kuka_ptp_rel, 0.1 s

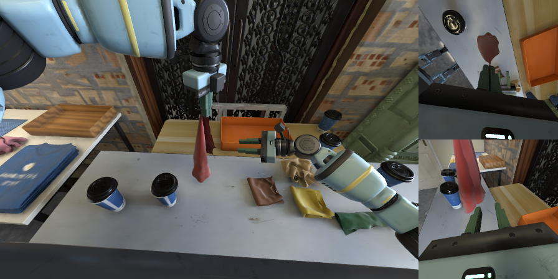R joints 62 45 -51 97 115 -41 -72, 536 -103 225, 26 92 -31, 96 -20 20, 30. L joints 139 11 -107 77 120 -87 116, 509 32 397, 0 1 -100, 81 -58 0, 2. Torso joints 461. Base. Head 3 45. Camera 160 4 630, 71 4 -71, 5 -100 0

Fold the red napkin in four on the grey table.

L: GRIP(4.7)
